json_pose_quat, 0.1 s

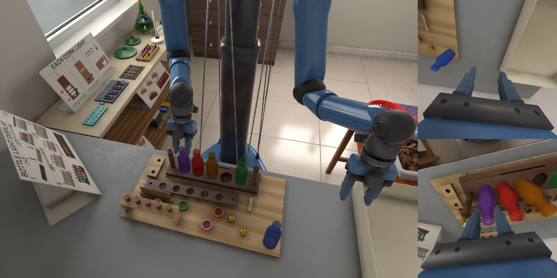R 394 -110 146, 26 0 -97, 0 100 0, 33. L 507 431 242, 21 0 -98, 0 100 0, 50. Base. Camera 936 157 855, -65 -20 -74, -26 96 -3
{"right": {"position": [0.394, -0.110, 0.146], "rotation": [0.131, -0.001, 0.991, 0.001], "gripper": 0.033}, "left": {"position": [0.507, 0.431, 0.242], "rotation": [0.103, -0.001, 0.995, 0.001], "gripper": 0.050}, "base": [0.000, 0.000, 0.000]}

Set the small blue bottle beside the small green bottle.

{"right": {"position": [0.389, -0.113, 0.166], "rotation": [0.131, -0.001, 0.991, 0.002]}, "left": {"position": [0.517, 0.407, 0.233], "rotation": [0.105, -0.001, 0.994, 0.001], "gripper": 0.047}}
